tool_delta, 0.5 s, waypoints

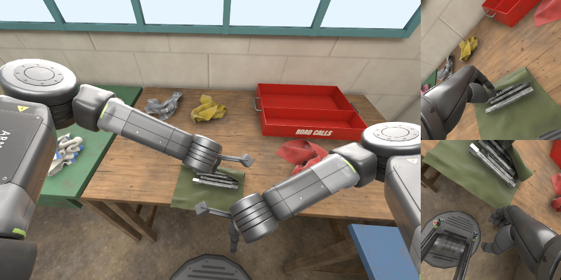R 65 564 121, -9 90 -43, 18 44 88, 55, tips 15 12 124, 21 81 125, 4 82 125, -13 82 122, -28 84 109. L 12 505 319, 0 100 -6, -17 -6 -98, 0, tips 14 -42 125, 16 -55 126, 6 -45 62, -10 -43 56, -22 -42 51. Base. Head 4 46. Camera 1378, 0 75 66, 100 0 0

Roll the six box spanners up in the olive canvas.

R500500499498500500501t500501500i500501500m500500500r500500500l500499500 L499513513497499500501t507458475i509539475m500500500r500500500l501501500 B500500500 E500500
